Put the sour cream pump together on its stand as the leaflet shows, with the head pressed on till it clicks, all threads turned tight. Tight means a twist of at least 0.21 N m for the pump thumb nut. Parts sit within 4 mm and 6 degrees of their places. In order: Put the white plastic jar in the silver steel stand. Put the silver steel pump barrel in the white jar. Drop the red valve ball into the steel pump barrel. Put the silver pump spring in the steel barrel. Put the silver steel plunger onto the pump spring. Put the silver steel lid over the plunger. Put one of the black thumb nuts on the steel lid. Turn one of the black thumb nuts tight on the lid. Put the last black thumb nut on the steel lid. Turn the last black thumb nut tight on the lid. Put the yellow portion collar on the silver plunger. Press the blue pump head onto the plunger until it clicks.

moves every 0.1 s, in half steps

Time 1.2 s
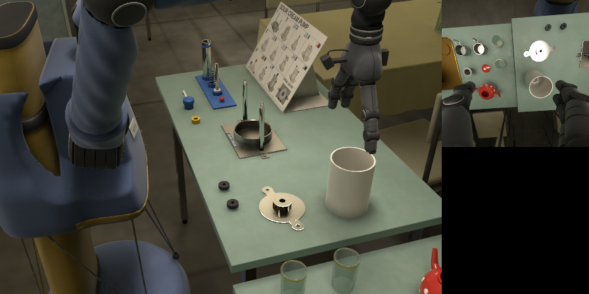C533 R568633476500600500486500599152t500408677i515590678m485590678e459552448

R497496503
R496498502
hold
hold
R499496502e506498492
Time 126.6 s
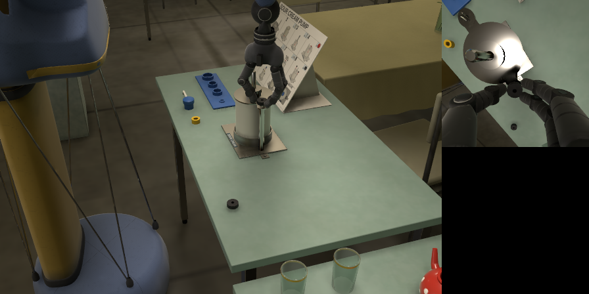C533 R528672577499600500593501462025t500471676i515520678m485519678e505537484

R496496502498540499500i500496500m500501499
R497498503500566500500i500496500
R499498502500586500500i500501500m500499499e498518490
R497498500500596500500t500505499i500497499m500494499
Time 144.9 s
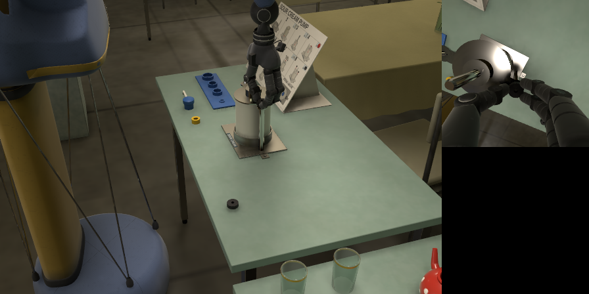C533 R528672577500600500562500421019t500477677i515518678m485519678e505534485

R497496500500598500500
R497496500500598500500
R497496500499598502500e499518494
R496496502499598502500
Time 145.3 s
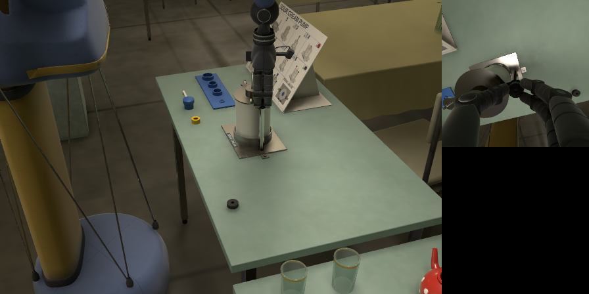C533 R528672577500600500494500400019t500477677i515518678m485519678e505537484

R496496502500598500500
R496496502500598500500e496514489
R496496502499598502500
R495496503499598502500
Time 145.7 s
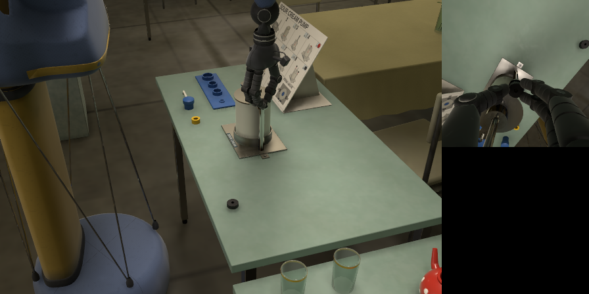C533 R528672577500600500422500437019t500477677i515518678m485519678e505540482

R495496503500598500500e498516493
R495496503500596500500
R496496505500596500500
R496496505499598502500e500514497
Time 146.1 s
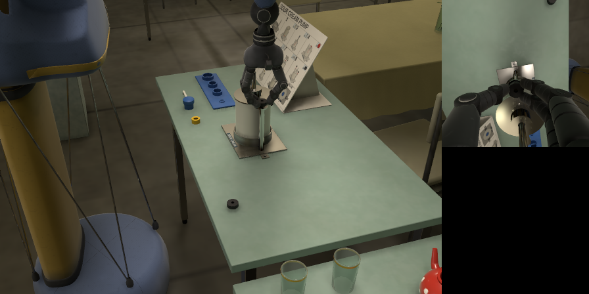C533 R528672577500600500400500504019t500477677i515518678m485519678e505543481

R496496505499598502500
R496496505500598500500
R498496506500598500500e498516493
R498496506500598500500
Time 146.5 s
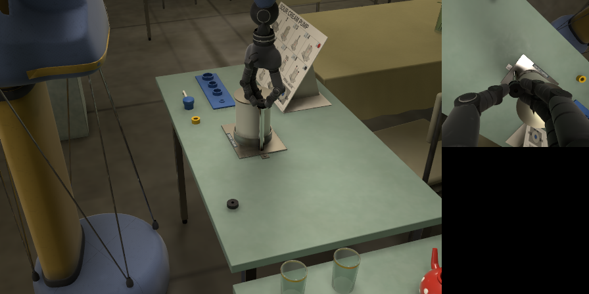C533 R528672576500600500423500563019t500477677i515518678m485519678e505546480

R498496506500598500500e498510496
R498496506500598500500
R499496507500598500500
R501496506500598500500e498514496
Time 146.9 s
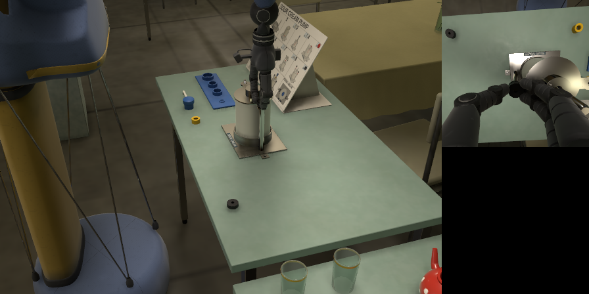C533 R528673577500600500494500600019t500477677i515518678m485519678e505548479

R501496506500598500500
R501496506500596500500
R501496506500596500500e496512492
R502496504500598500500
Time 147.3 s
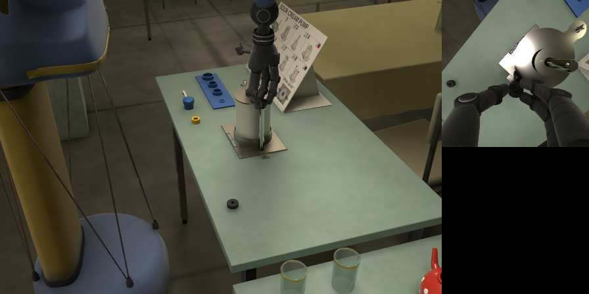C533 R528673577499600500562500579019t500477677i515518678m485519678e505551479

R500496503498598499500e498510496
R500496503498598499500
R500496503500592500500e495510491
R500496503500558500500
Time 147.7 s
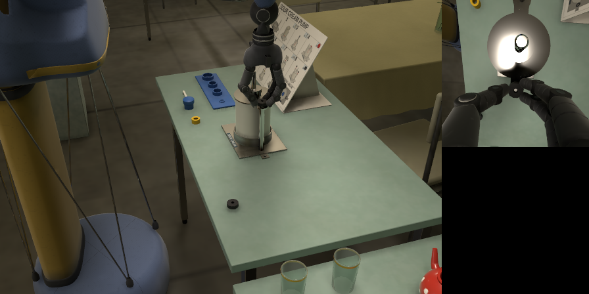C533 R528673577500600500598500519019t500477677i515518678m485519678e504553478

R500496503500522500500
hold
hold
R499498502500500500500
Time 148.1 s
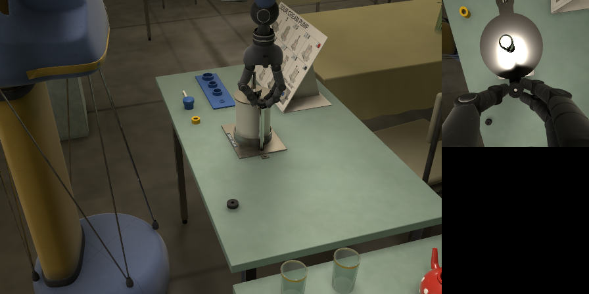C533 R528673577499600500600501509019t500477677i515518678m485519678e505553478

hold
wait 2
R499496502t500517494i500489496m500488496
R500496503500496497500t500507498i500495499m500495499
R500496503500494497500t500499500i500501500m500501500
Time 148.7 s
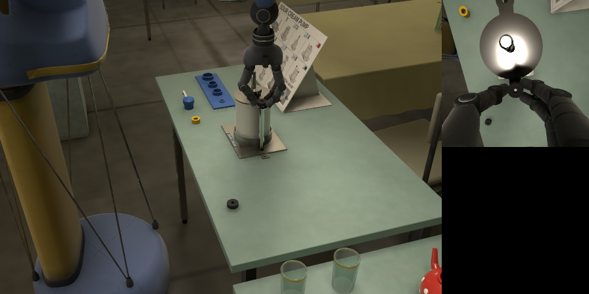C533 R528673577500600500600500510020t500476677i515518678m485519678e504553478

R500496503500492500500t500498500i500502500m500502500
R499494502500482500500t500498500i500503500m500503500
R499492502500466500500t500497500i500504500m500504500
R497492500500440500500t500497499i500507500m500506500
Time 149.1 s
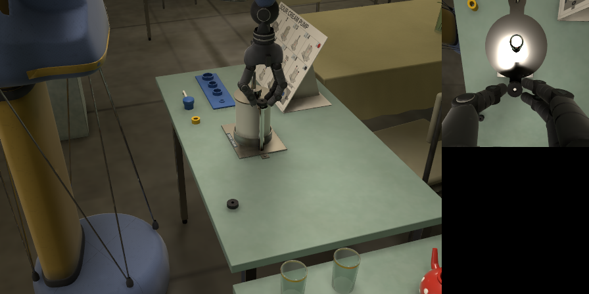C533 R528672577500600500596500529028t500472678i515522678m485523678e504552478

R497492500500418500500t500497499e497490497
R497494503501408498500t500499499e497486500
R497496503501406498500t500501500m500501500
R499496502500406500500
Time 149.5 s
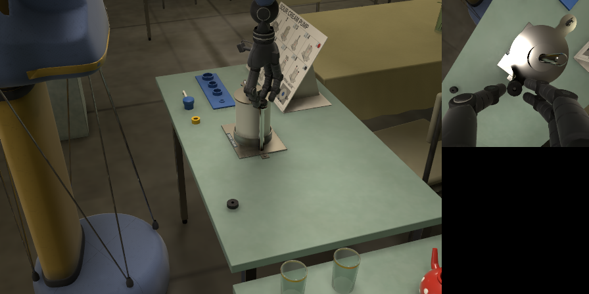C533 R528671577500600500563500577033t500470677i515526678m485527678e504550479

R499498502500406500500e500492503
R499498502500406500500t500501500
R496496502500406497500e499490502
R496498502501406498500
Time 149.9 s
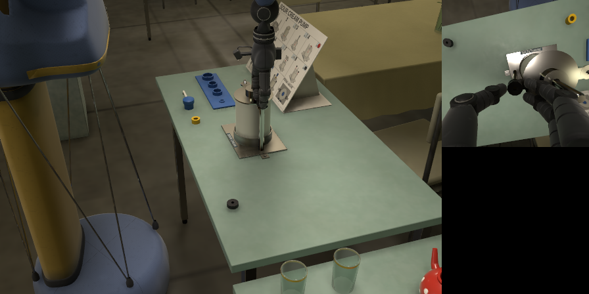C533 R528671577500600500498500600032t500472677i515526678m485527678e504548479

R497498503500404500500e500490503
R499496502500406500500
R497496503501406498500
R496498502500406500500e498492499
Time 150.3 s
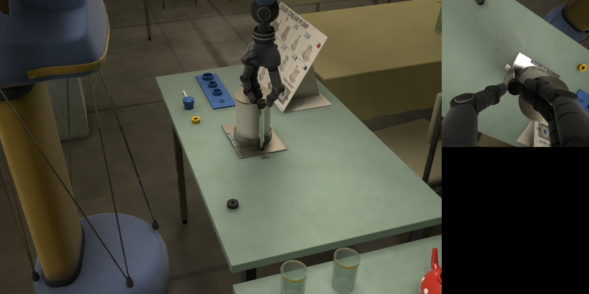C533 R528671577500600500427499569032t500472677i515527678m485527678e504546480

R497498500498406499500
R499496502501406498500e497488500
R497496503501406498500
R497496500500404500500
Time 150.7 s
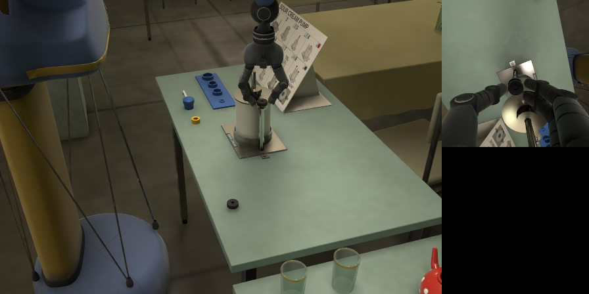C533 R528671577500600500400500505032t500472677i515527678m485527678e505543481

R496498502500404500500e501492506
R499498502501406498500
R497496503501406498500
R497496500500406500500e499488502
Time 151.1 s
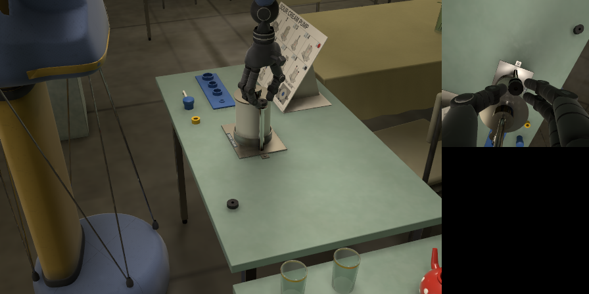C533 R528671577500600500416500446032t500472677i515527678m485527678e505541482

R499496502498406499500
R499496504501406498500
R497498503501406498500e497492500
R497498500500406500500
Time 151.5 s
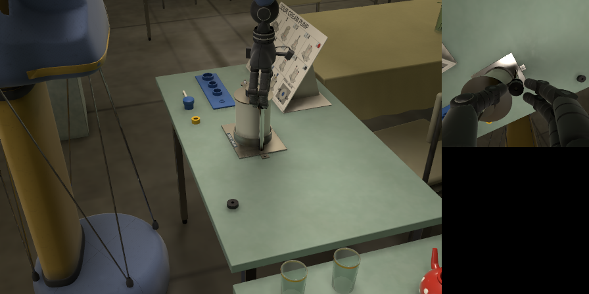C533 R528671577500600500479500402032t500472677i515527678m485527678e505538483

R497498500500404500500
R497500500500406500500e498490499
R499500502501406498500
R497500503501406498500e499488504
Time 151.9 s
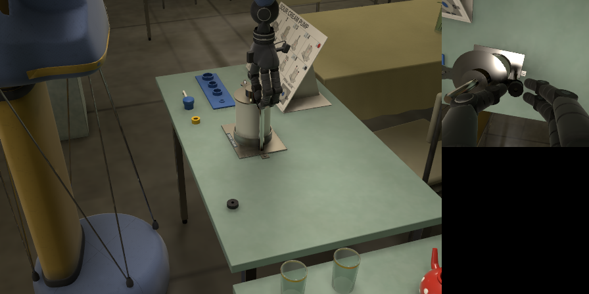C533 R528672577500600500540500408032t500472677i515527678m485527678e505535485

R496500502500406500500
R497498503500406500500
R499500502500408500500e500492503
R497500500500436500500
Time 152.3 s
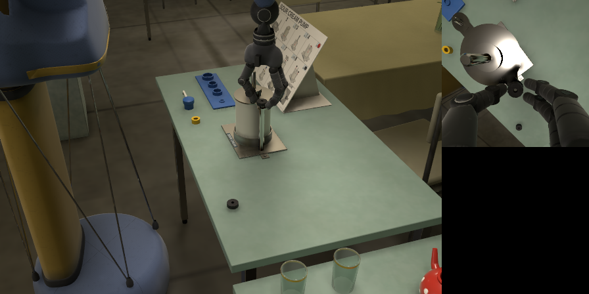C533 R528672577500600500590500455032t500472677i515527678m485527678e506532487

R497498503500474500500
hold
hold
R497498500t500503500i500497500m500497500
Rt500505500i500494500m500495500
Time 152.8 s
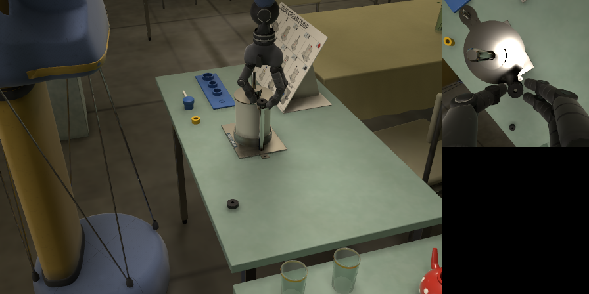C533 R528672577500600500594500466031t500473677i515526678m485526678e506532487

Rt500505500m500495500
R499496502500502500500t500501500i500494500m500495500
R499496502500504500500t500499500i500494500m500495500
R499498502500508500500i500494500m500495500
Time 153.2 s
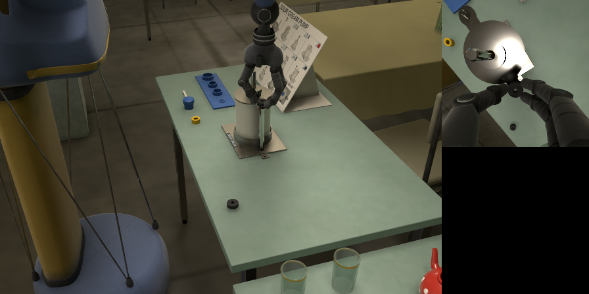C533 R528672577499600500594500465023t500474677i515519679m485520678e506532487

R497498503500522500500t500502499i500499499m500499499
R496498502500540500500t500510497i500495498m500495498
R496498502498566499500t500517494i500491496m500490496e499512492
R497496500498588499500t500520492i500486494m500485494
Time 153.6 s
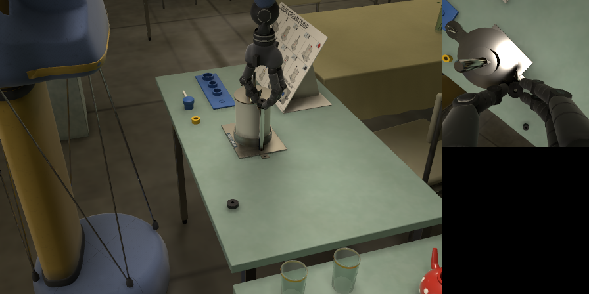C533 R528673577500600500584501445021t500476677i515518678m485520678e506533486

R499496502500596500500t500518493e498514490
R497496500500598500500t500518493m500485494
R496496502500598500500
R496496502499598502500e497518487
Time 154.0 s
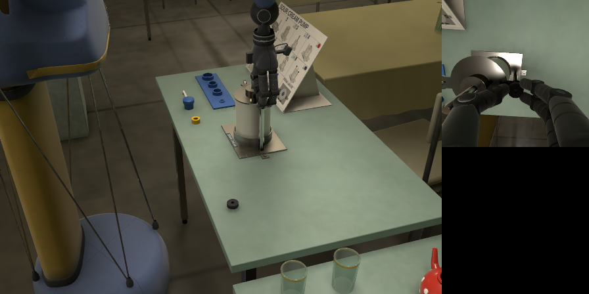C533 R528673577500600500527500404019t500477676i515517678m485519678e505537484

R496496502499598502500
R496496502500598500500e498514496
R495496503500598500500
R495496503500598500500
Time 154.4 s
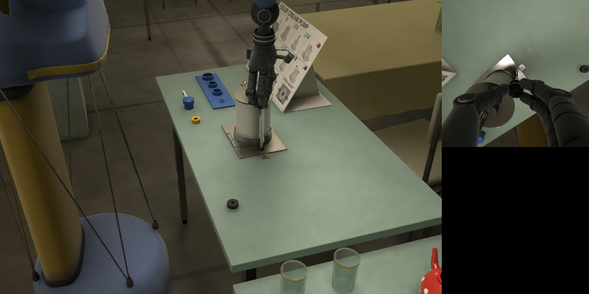C533 R528673577500600500448500415019t500477676i515517678m485519678e505539483

R496496505499598502500e499518492
R496496505499598502500
R496496505500598500500e498514496
R496496505500598500500
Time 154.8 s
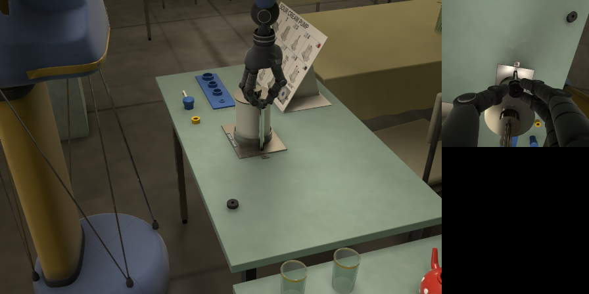C533 R528673577500600500404500471019t500477676i515517678m485519678e505542482

R496496505500598500500
R498496506500598500500e500514497
R498496506500598500500
R498496506500598500500
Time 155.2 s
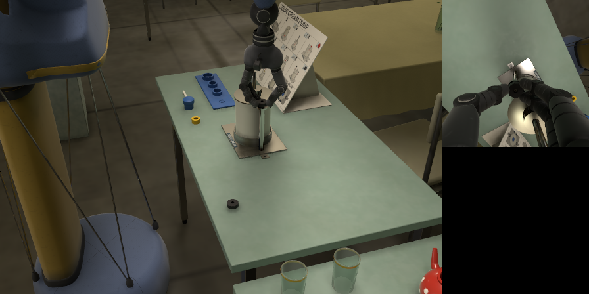C533 R528673577500600500406500534019t500477676i515517678m485519678e505545481

R498496506500598500500e498514496
R499496507500598500500
R499494507500598500500
R501496506500598500500e498514493
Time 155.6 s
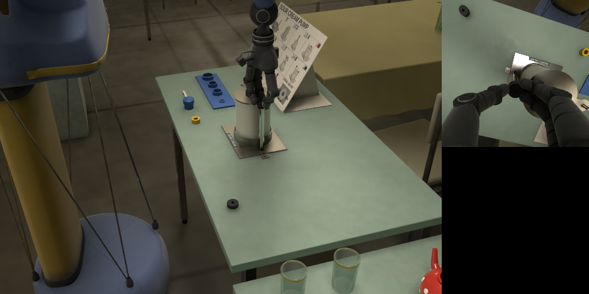C533 R528673577500600500461500592019t500477676i515517678m485519678e505548480

R501496506500598500500
R501494506500598500500e496510492
R502496504500598500500
R502496504500598500500e496512492
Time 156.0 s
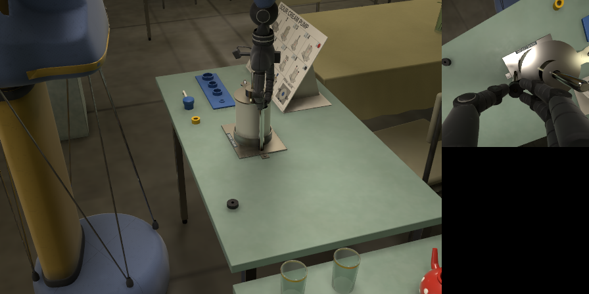C533 R527673577500600499533501594019t500477676i515517677m485519678e505550479

R502494504500598500500
R502496504500598500500e496512492
R500496503501598498500
R500494503500598497500
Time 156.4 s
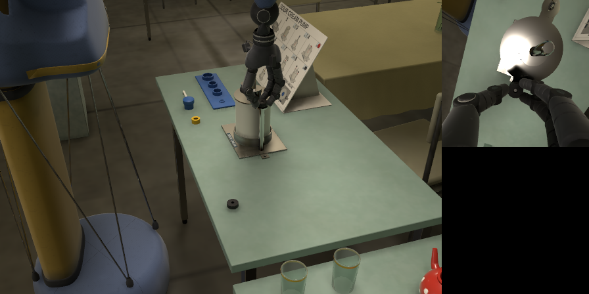C533 R528673577499600500583501556019t500477676i515517677m485519677e504552478

R502494501500586500500e497508497
R502496501500550500500
hold
R499494502500502500500
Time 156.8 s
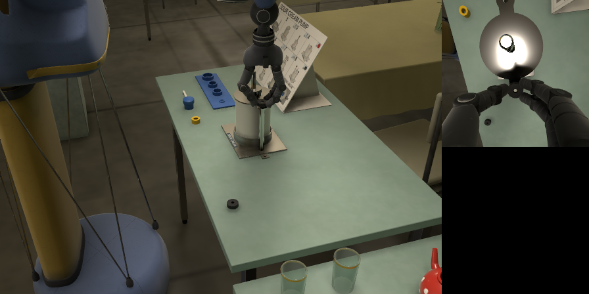C533 R528673577500600500600500510019t500476676i515517677m485519677e504553478

hold
hold
Rt500512496i500492497m500491497
Rt500503499i500498499m500498499
R500496500500496497500t500499500i500501500m500501500
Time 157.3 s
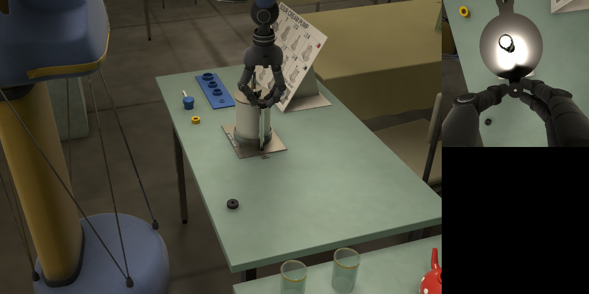C533 R528673577500600500600500510021t500475677i515518678m485520678e504553478

R500496500498492499500t500498500i500502500m500502500
R499492502500482500500t500497500i500503500m500504500
R499492502500468500500t500497500i500504500m500504500e497474500
R497492500500448500500e499462507
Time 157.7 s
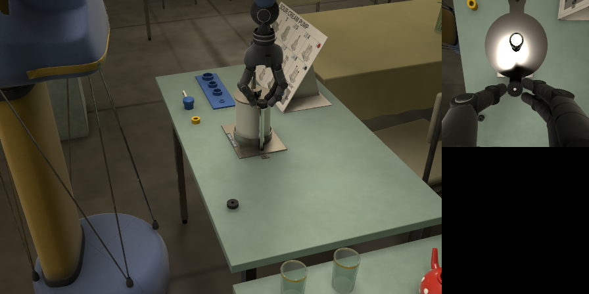C533 R528672577500600500596500528028t500471677i515521678m485523678e504551479

R497492503500428500500i500505500m500503500e499470504
R497494503501418498500t500501500i500504500e497484503
R496496502501412498500m500502500
R497496500500406500500i500502500
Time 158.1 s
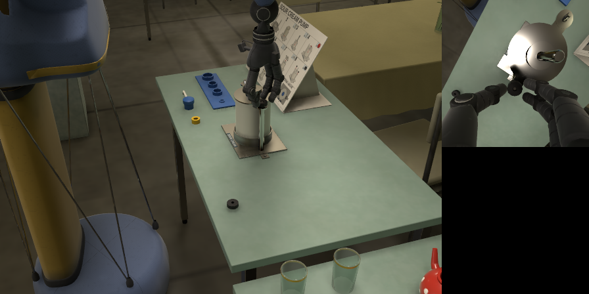C533 R528671577500600500568500573031t500472677i515525678m485525678e504546480

R499498502500404500500e500492503
R497498503500404500500
R497496503500404500500e498488499
R497496500500404500500
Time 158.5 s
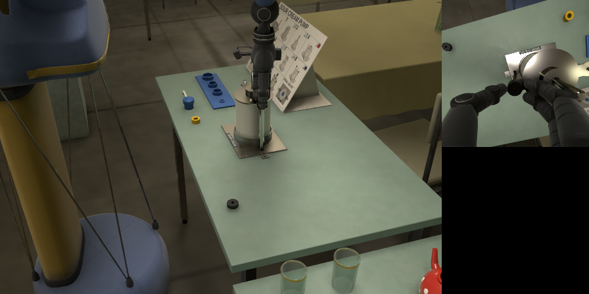C533 R528672577500600500503500600031t500472677i515526678m485526678e505543481

R499496502501406498500e497506495
R497498503501408498500
R497498500500408500500
R497496500498406499500e500492503
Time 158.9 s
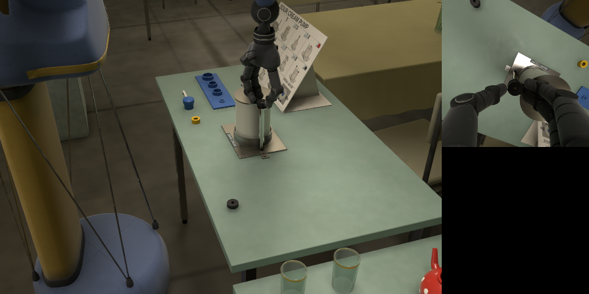C533 R528672577499600500438500579031t500472677i515526678m485526678e505543481

R497496503500406497500
R497496503501406498500e497490500
R499498502500406500500
R499498502500404500500e500490503
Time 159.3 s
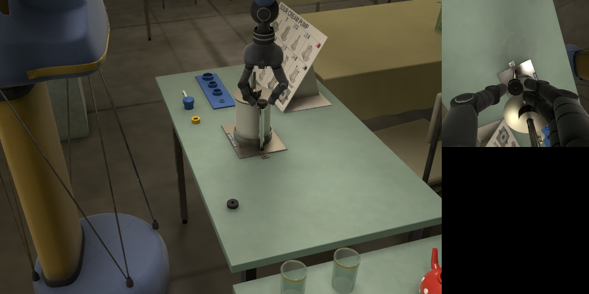C533 R528671577500600500402500520031t500472677i515526678m485526678e505540482

R497498503500404500500
R497496503501404498500e497490500
R496498502501404498500
R497496500500404500500e499490502
